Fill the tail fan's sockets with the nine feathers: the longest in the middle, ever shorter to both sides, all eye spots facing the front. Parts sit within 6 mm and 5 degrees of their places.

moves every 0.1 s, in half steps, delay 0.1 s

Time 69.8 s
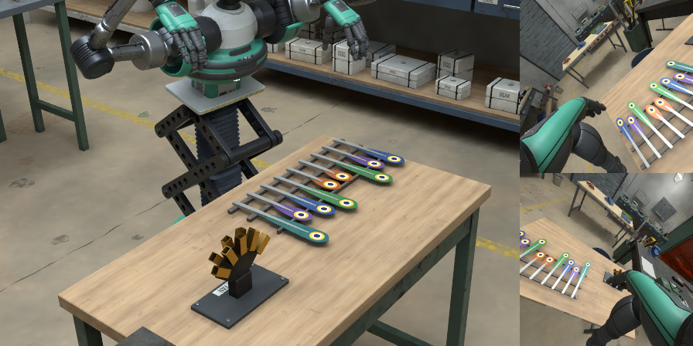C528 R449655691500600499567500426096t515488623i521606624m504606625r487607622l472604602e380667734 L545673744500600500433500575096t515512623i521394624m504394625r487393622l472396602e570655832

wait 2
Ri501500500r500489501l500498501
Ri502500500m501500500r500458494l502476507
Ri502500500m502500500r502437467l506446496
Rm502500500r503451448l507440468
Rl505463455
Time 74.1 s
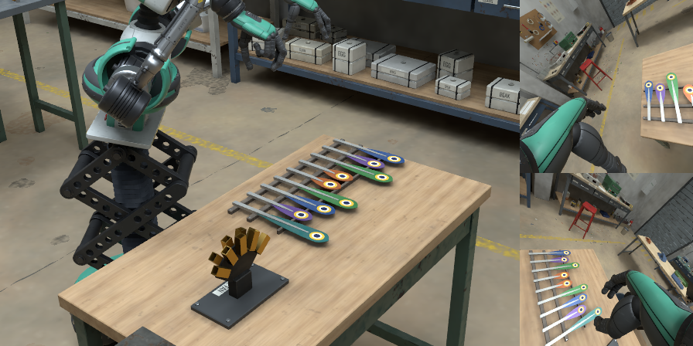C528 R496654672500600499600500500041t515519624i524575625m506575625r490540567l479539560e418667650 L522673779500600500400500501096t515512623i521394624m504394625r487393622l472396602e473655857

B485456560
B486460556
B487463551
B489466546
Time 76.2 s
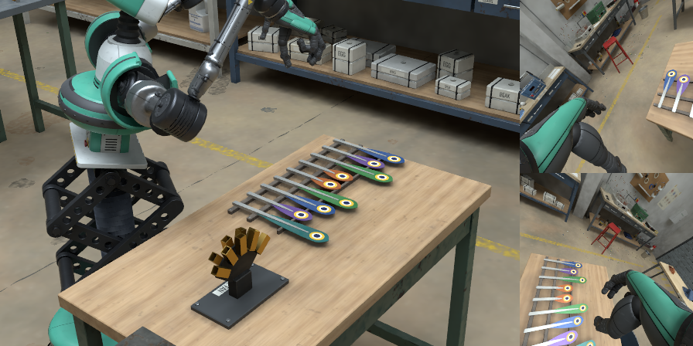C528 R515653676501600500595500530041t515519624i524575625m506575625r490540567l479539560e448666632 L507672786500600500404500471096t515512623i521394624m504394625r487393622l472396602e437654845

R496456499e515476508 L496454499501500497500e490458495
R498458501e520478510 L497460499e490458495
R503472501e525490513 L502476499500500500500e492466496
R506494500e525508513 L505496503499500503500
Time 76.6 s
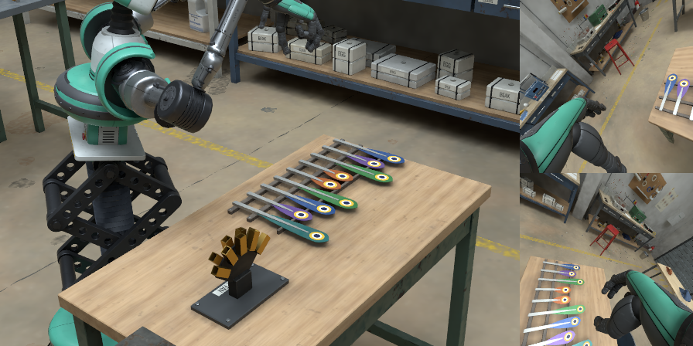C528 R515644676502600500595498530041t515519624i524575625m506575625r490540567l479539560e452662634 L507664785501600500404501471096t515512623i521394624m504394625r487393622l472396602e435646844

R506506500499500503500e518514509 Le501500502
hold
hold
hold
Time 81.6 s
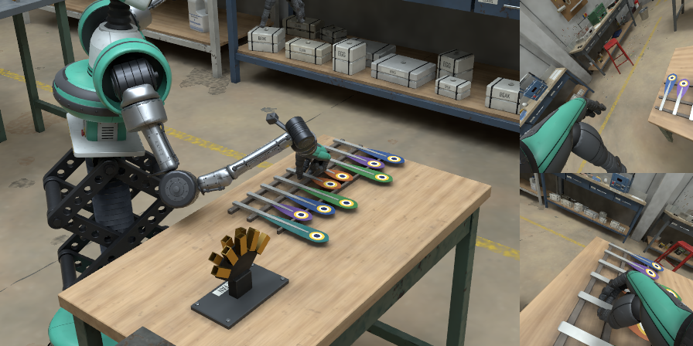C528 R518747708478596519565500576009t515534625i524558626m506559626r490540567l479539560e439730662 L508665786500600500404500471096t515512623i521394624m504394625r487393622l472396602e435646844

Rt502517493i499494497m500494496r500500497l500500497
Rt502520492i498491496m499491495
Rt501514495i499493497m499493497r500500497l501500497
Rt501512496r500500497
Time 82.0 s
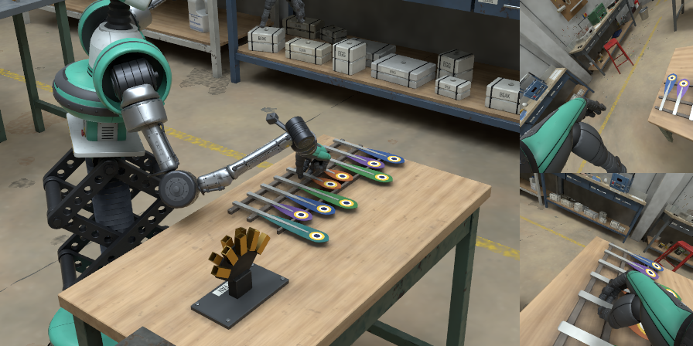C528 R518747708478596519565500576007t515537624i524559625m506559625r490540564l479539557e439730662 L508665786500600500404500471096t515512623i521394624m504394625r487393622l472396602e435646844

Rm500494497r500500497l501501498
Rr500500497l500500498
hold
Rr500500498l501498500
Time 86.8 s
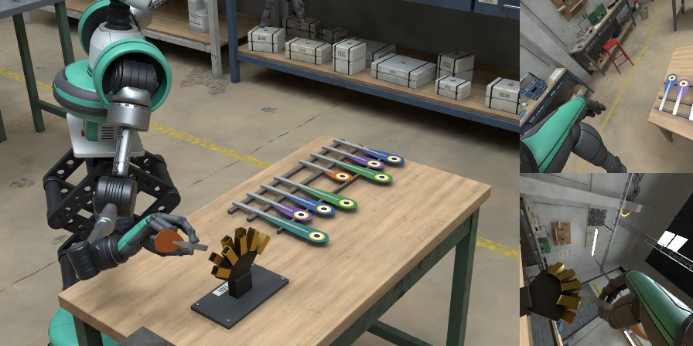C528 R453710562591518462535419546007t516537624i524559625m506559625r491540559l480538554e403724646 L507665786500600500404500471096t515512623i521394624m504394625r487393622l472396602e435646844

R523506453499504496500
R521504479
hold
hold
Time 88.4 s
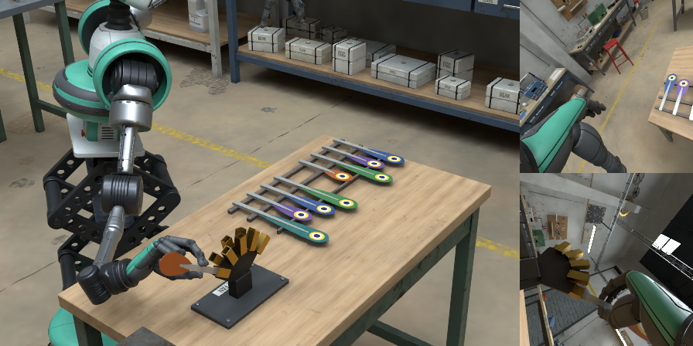C528 R459717558589514457535419547007t516537624i524559625m506559625r491540559l480538554e407724646 L508665786500600500404500471096t515512623i521394624m504394625r487393622l472396602e435646844

R516516518
R513512515
R507510510
R504504507
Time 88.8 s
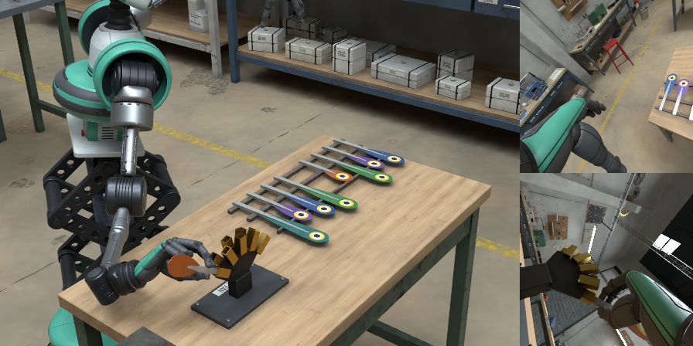C528 R462720561589514457535419547007t516537624i524559625m506559625r491540559l480538554e408727649 L508665786500600500404500471096t515512623i521394624m504394625r487393622l472396602e435646844

hold
R500500500
hold
hold
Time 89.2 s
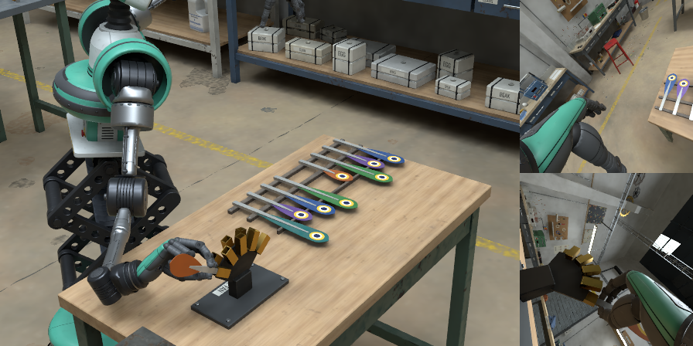C528 R463721562589514457535419547007t516537624i524559625m506559625r491540559l480538554e409727649 L508665786500600500404500471096t515512623i521394624m504394625r487393622l472396602e435646844

R501500502t501509497i499495498m500496498l500499500
Rt500503499i500498499m500498499l500499500
R499500503t500499500i500501500m500501500l500501500
R495498504t500499500i500501500m500502500l500501500
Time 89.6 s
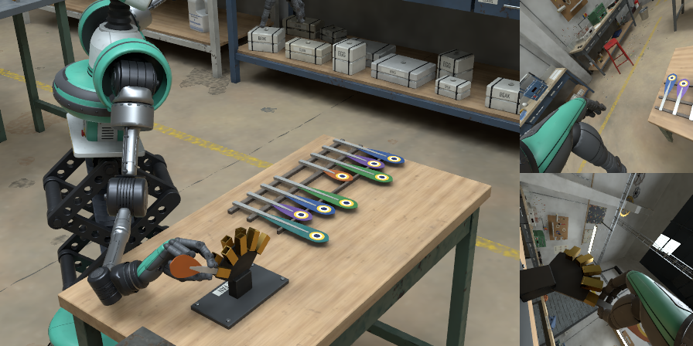C528 R463721562589514457535419547009t516535624i524559625m506559625r491540559l479538554e409728649 L508665786500600500404500471096t515512623i521394624m504394625r487393622l472396602e435646844

R484496509501500502500t500499500i500502500m500502500
R474494519502498506500t500498500i500503500m500503500
R472494538503492518500t500494499i500506500m500506500r500500501l501500501
R481496558506488527500t500492500i500507501m500507501r500500502l500500503
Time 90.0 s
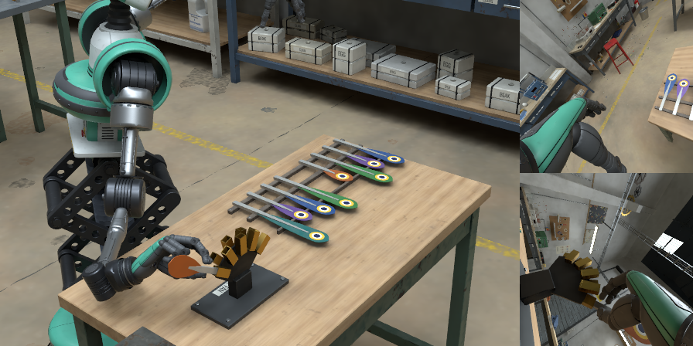C528 R459721566589520460539421547016t515532624i524563625m506563625r491540559l479538554e405730653 L508665786500600500404500471096t515512623i521394624m504394625r487393622l472396602e435646844

R502500573508486531500i500505500e452518542
R525506580508484533500m500502500r500500502l500500503
R543508585508484533500r500500502l500501503
R550512587508484531500
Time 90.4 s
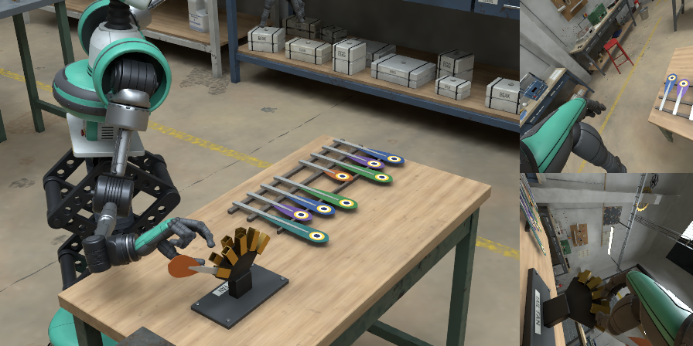C528 R462722583585543470552429547027t515526624i524568625m506568625r491540562l479539558e396733661 L507665786500600500404500471096t515512623i521394624m504394625r487393622l472396602e435646844

R553512588508486531500r499500502
R553512590508486531500r499500502
R554510592508484531500r500500502
R554510592508484531500r500500502
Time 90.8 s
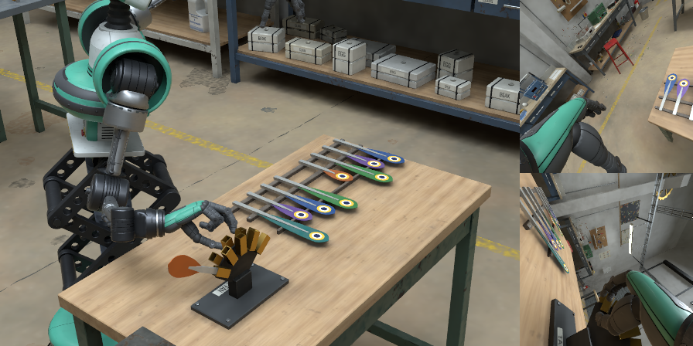C528 R473726602576562481562439550027t515526624i524568625m506568625r490540564l478539559e392735667 L507665786500600500404500471096t515512623i521394624m504394625r487393622l472396602e435646844

R551510591508486531500
R550510593508486531500
R546508594508484531500
R543506596508484531500
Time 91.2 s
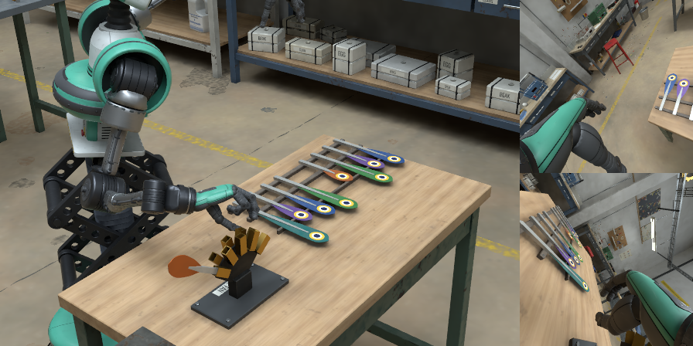C528 R483728622561579492569452554027t515526624i524568625m506568625r490540566l478539559e389734667 L508665786500600500404500471096t515512623i521394624m504394625r487393622l472396602e435646844

R541506596508484533500
R539504597508486533500
R536500596508486533500
R532498595508486533500
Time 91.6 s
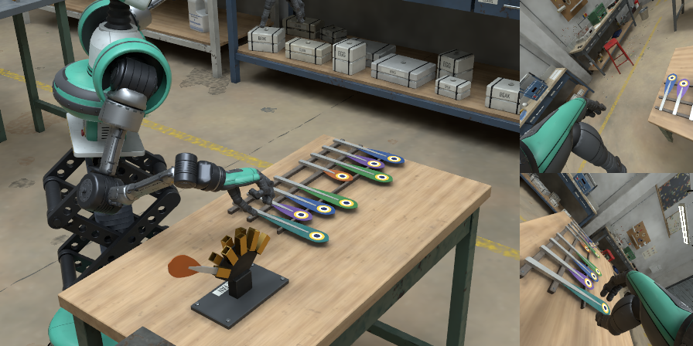C528 R490730642541591502573466559027t515526624i524568625m506568625r490540566l478539559e391731660 L508665786500600500404500471096t515512623i521394624m504394625r487393622l472396602e435646844

R529496594508484533500
R527496592508484533500
R527494592510486531500
R524496591508486531500
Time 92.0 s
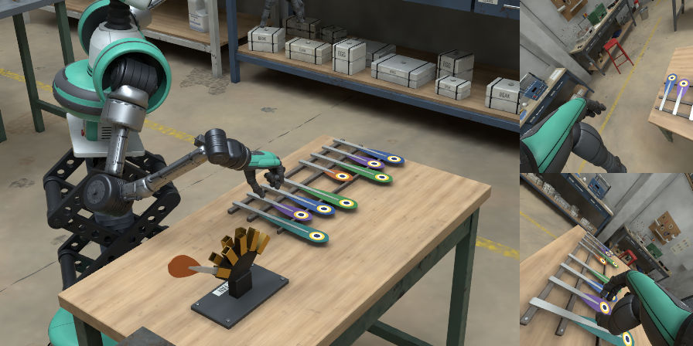C528 R495729662517598511573480566027t515526624i524568625m506568625r490540566l478539559e400727650 L508665786500600500404500471096t515512623i521394624m504394625r487393622l472396602e435646844

R523498587508486533500
R522504583508486533500
R519518576510486532500
R516530566510486531500
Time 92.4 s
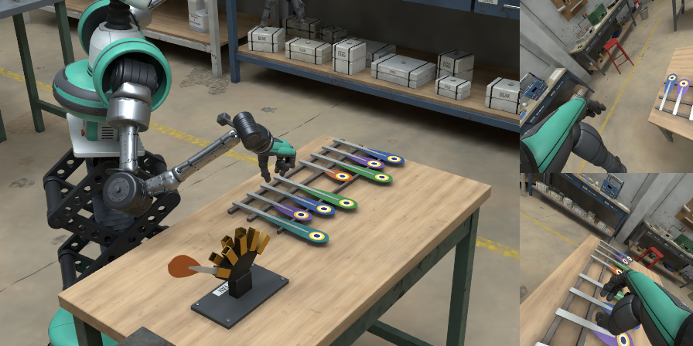C528 R499731680492598516569494573027t515526624i524568625m506568625r490540566l478539559e414721643 L508665786500600500404500471096t515512623i521394624m504394625r487393622l472396602e435646844

R512538544508490525500
R507538523505492515500
R502526508502496508500
hold
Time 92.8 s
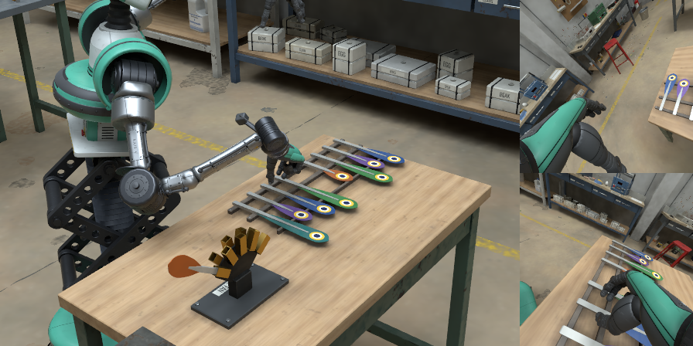C528 R500738686478596519564500577027t515526624i524568625m506568625r490540566l478539559e420720642 L508665786500600500404500471096t515512623i521394624m504394625r487393622l472396602e435646844

hold
hold
R500516500t500505500i500496500m500496500
R499532498
R499540498t500505500i500496500m500496500
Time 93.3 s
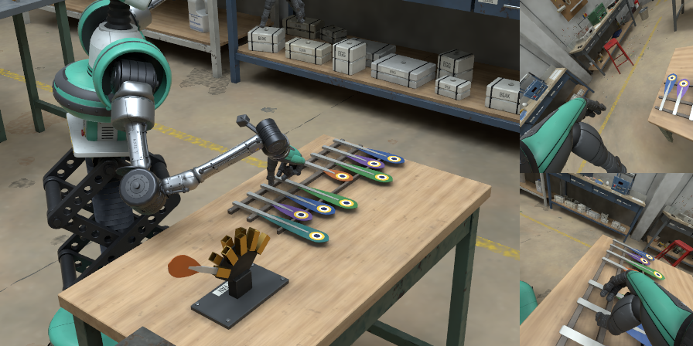C528 R500740686478596519564500577023t515528625i524566625m506566625r490540566l478539559e419721642 L508665786500600500404500471096t515512623i521394624m504394625r487393622l472396602e435646844

R500536500t500505500i500496500m500496500
R500526500t500504500i500496500m500496500
R500514500t499505500i499496500m500496500
Rt499505500i499496500m500495500
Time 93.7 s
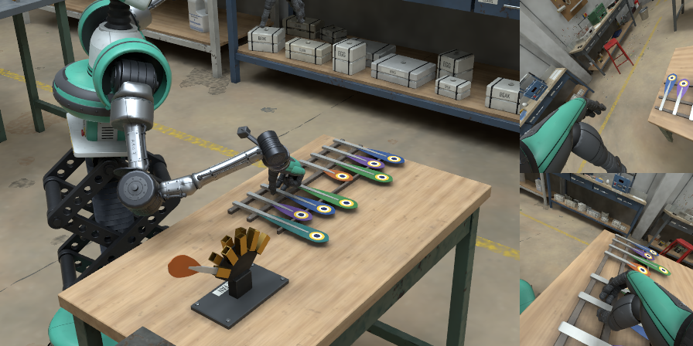C528 R500747686478596519564500577012t516534625i524561625m506561625r490540566l478539559e418722643 L508665786500600500404500471096t515512623i521394624m504394625r487393622l472396602e435646844

Rt500505500i500496500m500495500
Rt500502499i500501500m500499500
Rt501510497i499498499m500497498r500501499l500500499
Rt502517493i499494497m499494496r500500497l501500497
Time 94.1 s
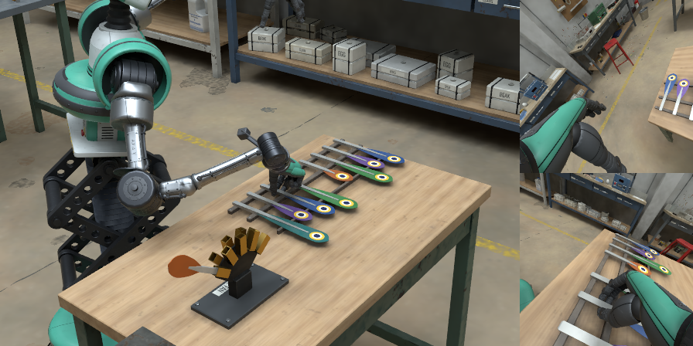C528 R500747686478596519564500576009t515535625i524560625m507559626r490540566l478539559e418722643 L507665786500600500404500471096t515512623i521394624m504394625r487393622l472396602e435646844

Rt502520492i499491496m499491495
R500500500i499491497r500500497l501501497
Rt501518493r500500497
Rl501498498
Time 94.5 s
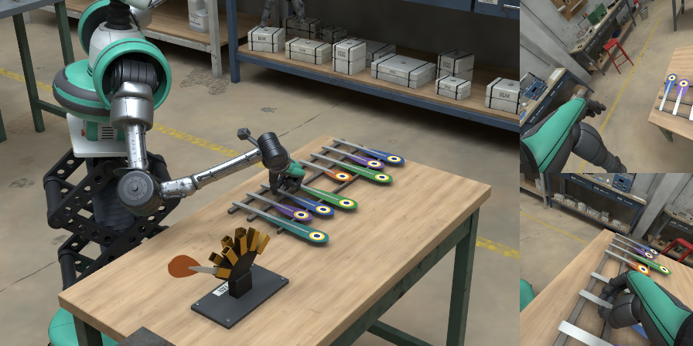C528 R500747686478596519564500576007t515538624i524560625m506559625r490540561l479540555e418722643 L508665786500600500404500471096t515512623i521394624m504394625r487393622l472396602e435646844

hold
Ri498491497
hold
Rl501500500
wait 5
R499484498507504496500
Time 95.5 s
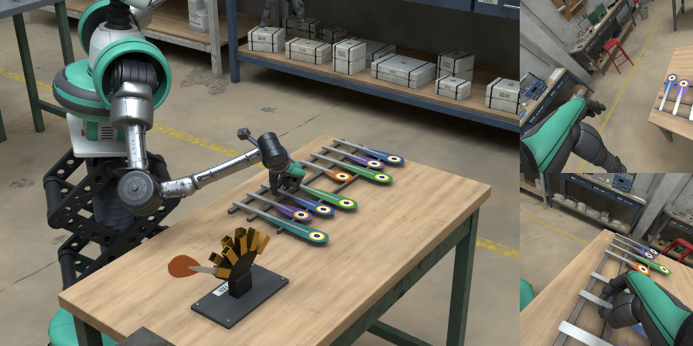C528 R500747686478596519564500576007t515538624i524560625m506559625r490540560l480538554e418722643 L508665786500600500404500471096t515512623i521394624m504394625r487393622l472396602e435646844

R499466496517506493500
R497452497525504486500
R495444497529502480500
R495442497528502476500
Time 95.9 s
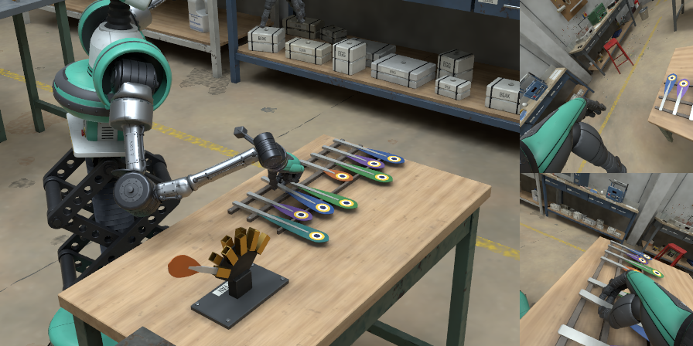C528 R500740686486594532566485574007t515537624i523559625m506559625r490540560l480538554e414725647 L508665786500600500404500471096t515512623i521394624m504394625r487393622l472396602e435646844

R494442495525502473500
R493438492514500471500
R489436485502500468500
R482444470490500468500
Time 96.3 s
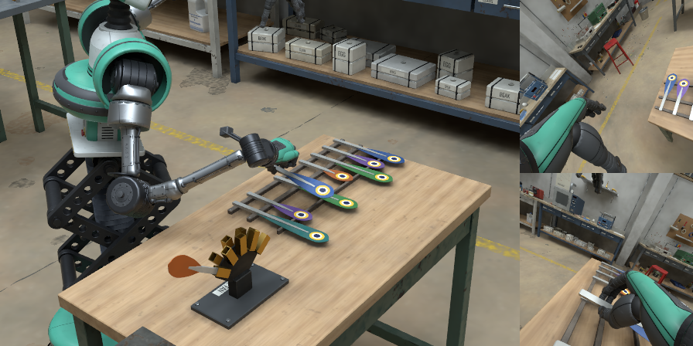C528 R500727685504589544561463569007t515537624i523559625m506559625r490540560l480538554e409729651 L508665786500600500404500471096t515512623i521394624m504394625r487393622l472396602e435646844

R477460455480500469500
R472474437476502470500
R468484426475502472500
R467488420475504472500
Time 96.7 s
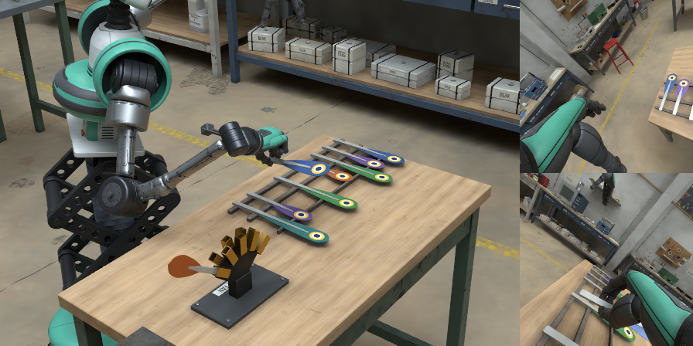C528 R495719674526591532553459574007t515537624i523559625m506559625r490540560l480538554e403729652 L508665786500600500404500471096t515512623i521394624m504394625r487393622l472396602e435646844

R467490416475506472500
R468490411475510472500
R468488410476510472500
R469486409478512471500
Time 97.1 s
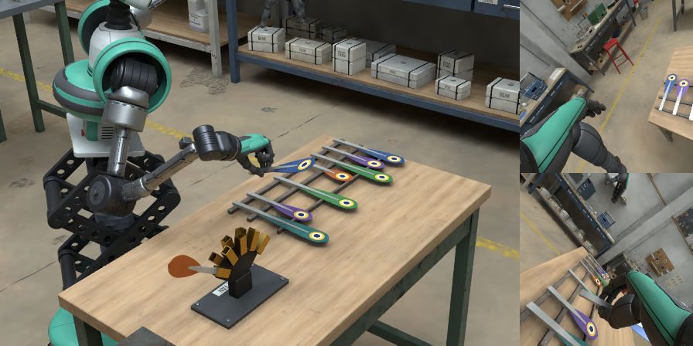C528 R489717655545588514550462578007t515537624i523559625m506559625r490540560l480538554e396730656 L508665786500600500404500471096t515512623i521394624m504394625r487393622l472396602e435646844

R472484410478514471500
R474480410480516471500
R474476412483516472500
R474474412485518471500
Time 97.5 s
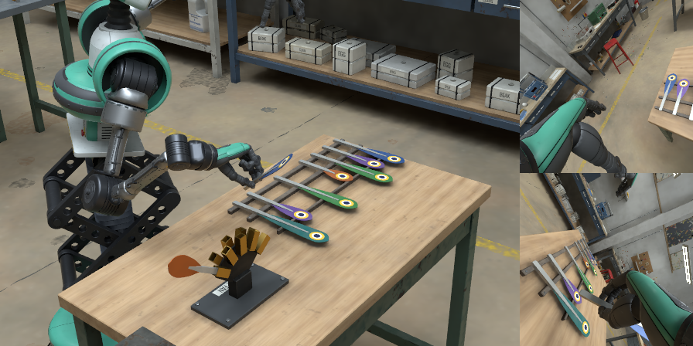C528 R484713636563577496550463578007t515537624i523559625m506559625r490540560l480538554e393732660 L508665786500600500404500471096t515512623i521394624m504394625r487393622l472396602e435646844

R474474410484520469500
R471474406484520469500
R466472406485520471500
R460472406485520471500
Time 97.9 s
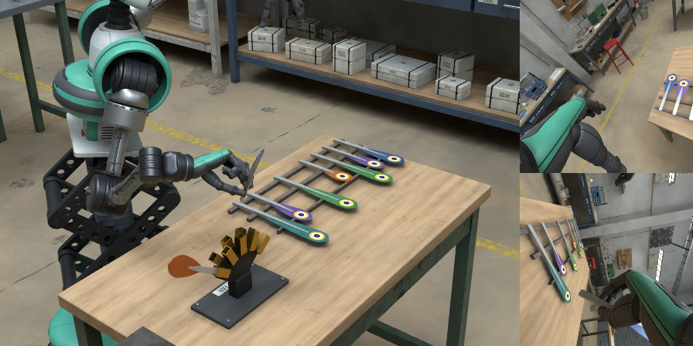C528 R479707616577561479552460576007t515538624i523560625m506559625r490540560l480538554e395733661 L508665786500600500404500471096t515512623i521394624m504394625r487393622l472396602e435646844

R456476405487518473500
R452478406488518474500
R450480407488518476500
R451484404488516476500
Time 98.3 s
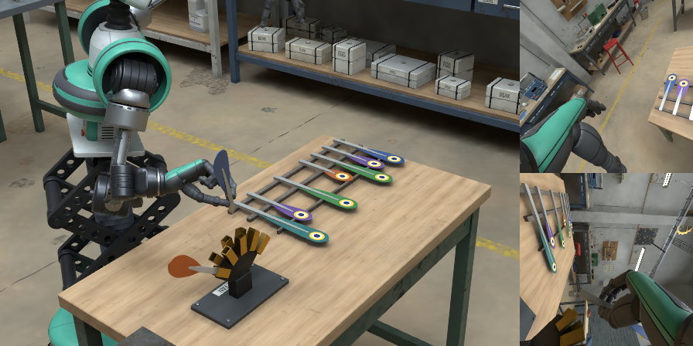C528 R470702596583543464554457572007t515537624i523560625m506559625r490540560l480538554e398732659 L508665786500600500404500471096t515512623i521394624m504394625r487393622l472396602e435646844

R457486402489514478500
R473492400492514480500
R492498400493512483500
R513504422495508489500
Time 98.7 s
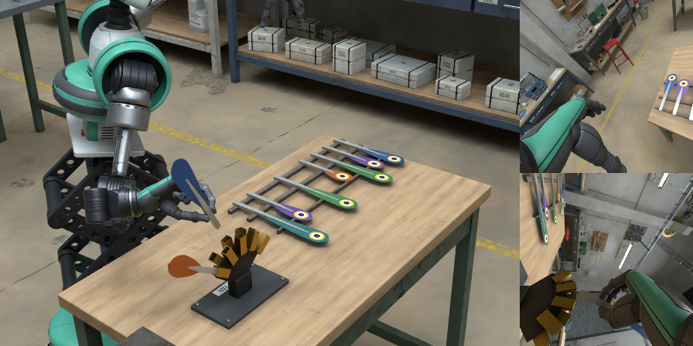C528 R462699575584527453554453570007t515537624i523560625m506559625r490540560l480538554e402727650 L507665786500600500404500471096t515512623i521394624m504394625r487393622l472396602e435646844

R526506450
R521504479
R508500493500502500500
hold
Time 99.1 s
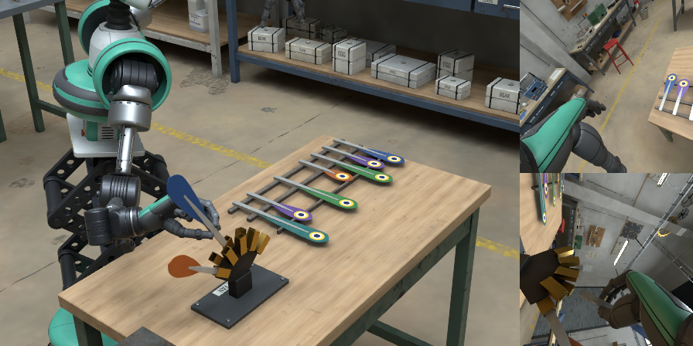C528 R466700565584523451554452570007t515537624i523560625m506559625r490540560l480538554e405725646 L508665786500600500404500471096t515512623i521394624m504394625r487393622l472396602e435646844

hold
R501508504497498509500
R504516505492498515500
R504516505493498513500
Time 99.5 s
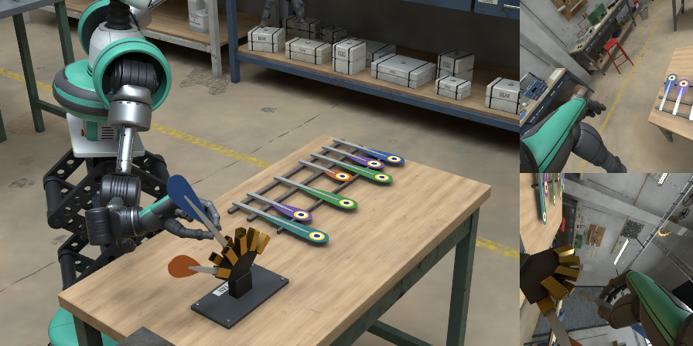C528 R466701566583525451555455570007t515537624i523560625m506559625r490540560l480538554e404724646 L508665786500600500404500471096t515512623i521394624m504394625r487393622l472396602e435646844

R504512505
R504514507
R507516508
R507520508
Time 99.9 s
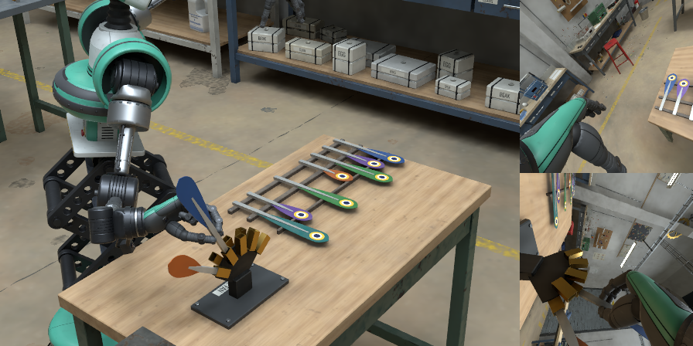C528 R467705567583527451556459572007t515537624i523560625m506559625r490540560l480538554e404725648 L508665786500600500404500471096t515512623i521394624m504394625r487393622l472396602e435646844

R507524510
R507526510
R509524510
R507520508
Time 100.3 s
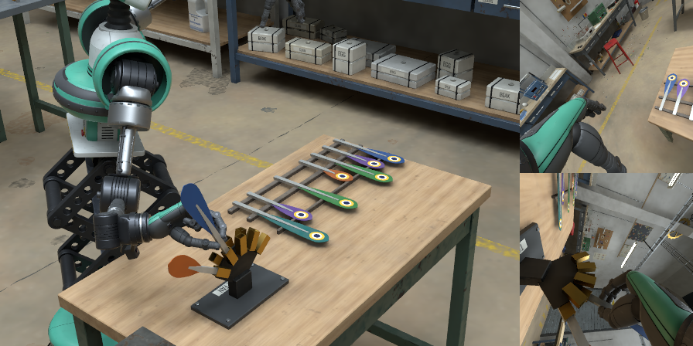C528 R469709569583527451556459572007t515537624i523560625m506559625r490540560l480538554e405728650 L508665786500600500404500471096t515512623i521394624m504394625r487393622l472396602e435646844

R504514507
R503506503
hold
R500500500
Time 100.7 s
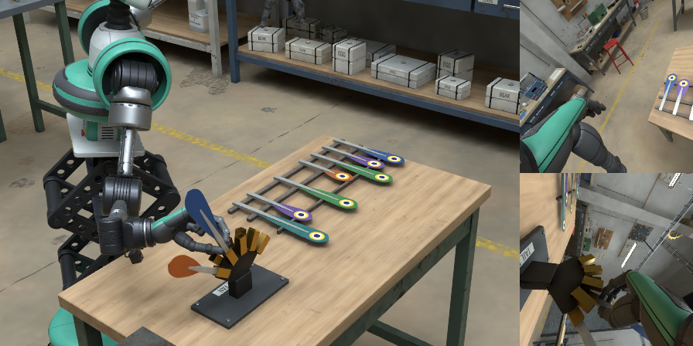C528 R470712570583527451556459572007t515537624i523560625m506559625r490540560l480538554e405729652 L508665786500600500404500471096t515512623i521394624m504394625r487393622l472396602e435646844

hold
Rt501514495i499493498m500493497l499500500
R500502500t500505498i500498499m500498499l499500500
R501502502t500499500i500501500m500501500l501500500
Rt500499500l501500500
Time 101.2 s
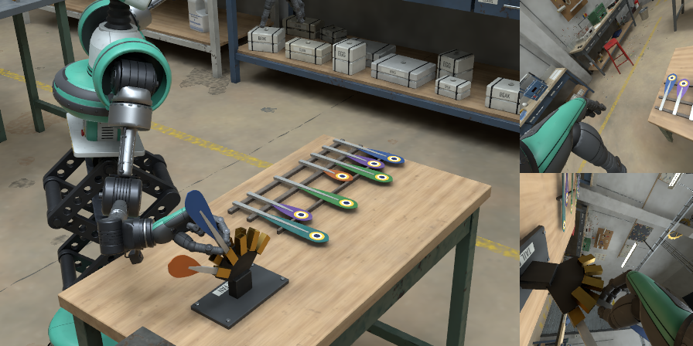C528 R470712570583527451556459572009t515536624i524560625m506560625r490540560l479538554e405729652 L507665786500600500404500471096t515512623i521394624m504394625r487393622l472396602e435646844

R497500503t500499500i500502500m500502500
R485496511t500498500i500503500m500503500
R474492523504498505500t500493500i500506500m500506500r500500501l500500501
R471492542509496516500t500490499i500508500m500506500r500500502l500501503
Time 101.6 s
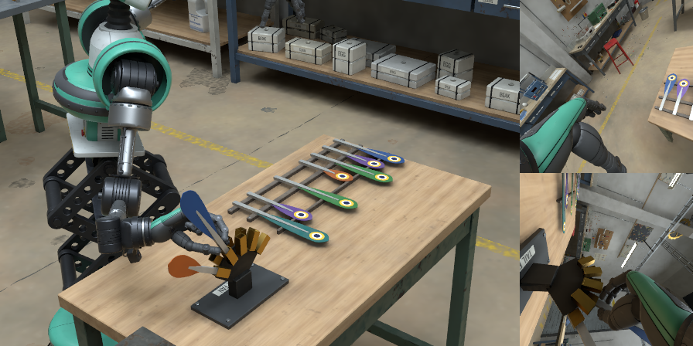C528 R467712572582529451557459571016t515532624i523564625m506563625r490540560l479538555e403730653 L508665786500600500404500471096t515512623i521394624m504394625r487393622l472396602e435646844

R477496562513494527500t500493500i500506500m500505500
R496506575516492533500i500501500r500500502l500501503
R516514577517492534500r500500502l500500502
R531520580517492534500r500500502
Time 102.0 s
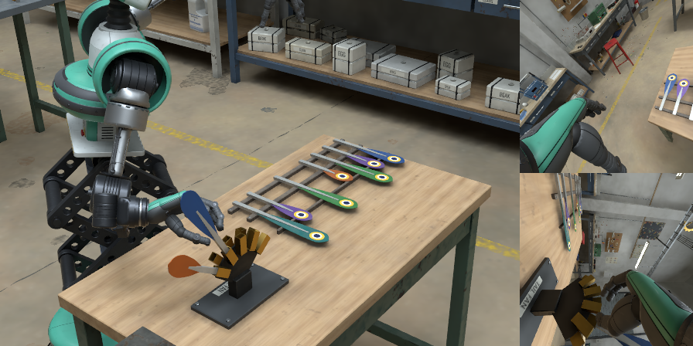C528 R465714587576551459562464570028t515525624i523568625m506568625r490540563l479539558e395731658 L507665786500600500404500471096t515512623i521394624m504394625r487393622l472396602e435646844

R539522584516492533500r500500502l500500501
R542524587518492532500r500500502
R543524589519492534500
R541522590519492534500
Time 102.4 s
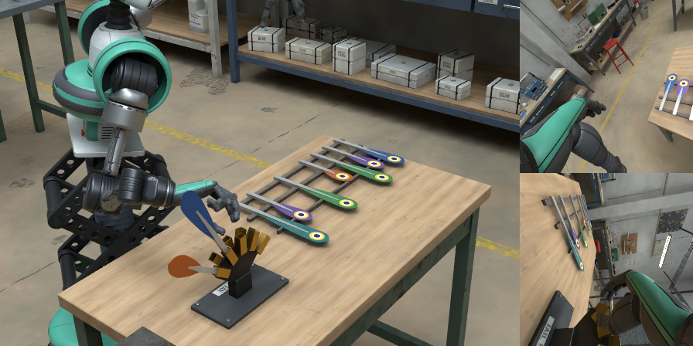C528 R473719605563572470566471569028t515525624i523568625m506568625r490540566l478539559e391731660 L508665786500600500404500471096t515512623i521394624m504394625r487393622l472396602e435646844

R539522591516492533500
R537520591516492533500
R536516594517492534500
R531514593519492534500
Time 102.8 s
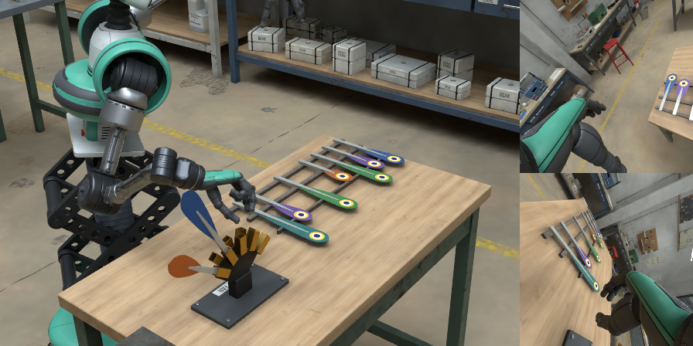C528 R480724625544588483568479570028t515525624i523568625m506568625r490540566l478539559e391729657 L507665786500600500404500471096t515512623i521394624m504394625r487393622l472396602e435646844

R529512594519492534500
R527508592518494532500
R525506595516492533500
R525506593518492532500
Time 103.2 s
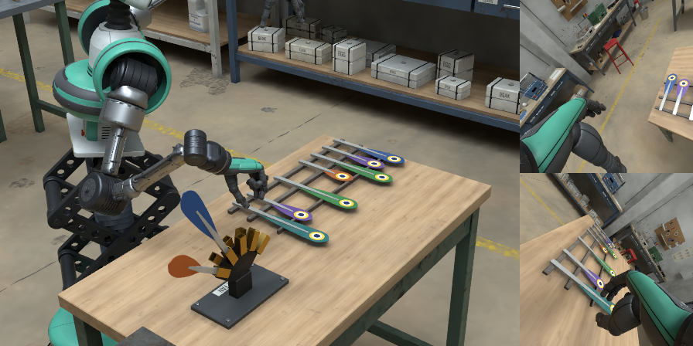C528 R485727645522597496569487572028t515525624i523568625m506568625r490540566l478539559e395726651 L508665786500600500404500471096t515512623i521394624m504394625r487393622l472396602e435646844

R524504591519492534500
R522506590519494534500
R521512588517494534500
R519526580516494533500
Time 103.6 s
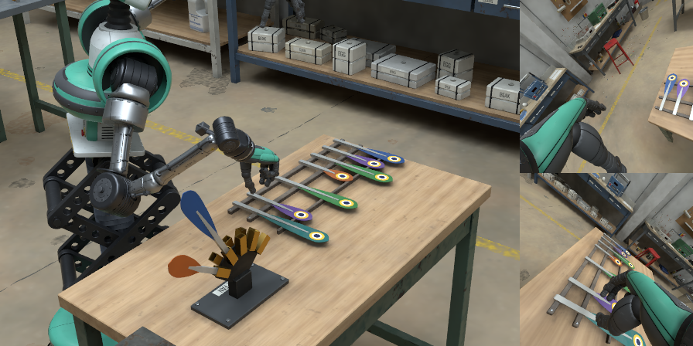C528 R489729664497600509567495574028t515525624i523568625m506568625r490540566l478539559e405723645 L508665786500600500404500471096t515512623i521394624m504394625r487393622l472396602e435646844

R517538568518494530500
R512544546516494524500
R506544525509496516500
R502528508504498507500
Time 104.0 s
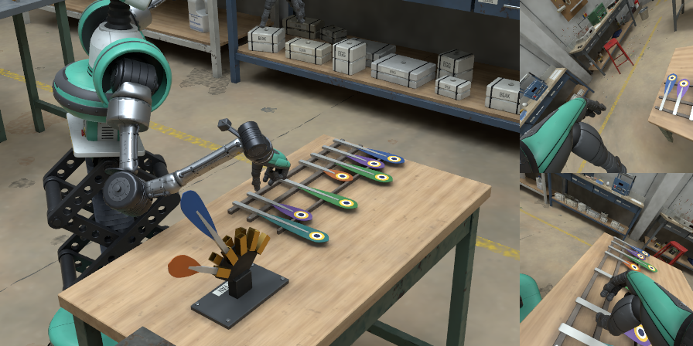C528 R491737675478596518564500577028t515525624i523568625m506568625r490540566l478539559e411722643 L508665786500600500404500471096t515512623i521394624m504394625r487393622l472396602e435646844

hold
hold
hold
R498516501500502500500t500503500i500498500m500498500
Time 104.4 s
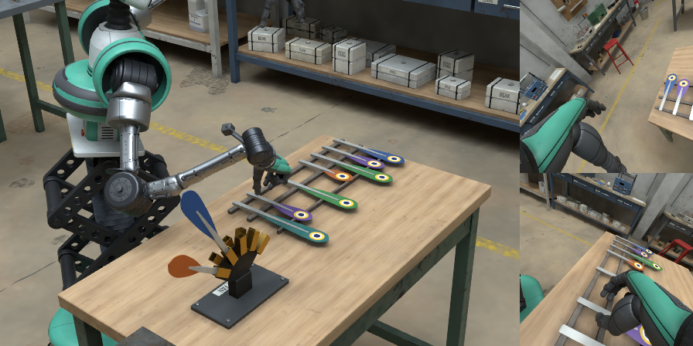C528 R491738675478596519564500577028t515525624i523568625m506568625r490540566l478539559e411722644 L507665786500600500404500471096t515512623i521394624m504394625r487393622l472396602e435646844

R498530501t500505500i500496500m500496500
R498538501500502500500
R501536502t500504500i500496500m500496500
R500526500t500504500i500496500m500496500
